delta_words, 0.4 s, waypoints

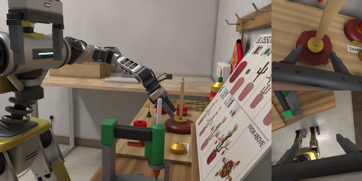R -206 39 530, 0 100 0, -33 0 -95, 110. L 170 302 1024, 64 75 -16, -24 0 -97, 80. Base. Camera 392, 0 20 98, 100 -2 0

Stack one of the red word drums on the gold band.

R right 0 L left 101 up 54 near 69 ccw 25 B500500500
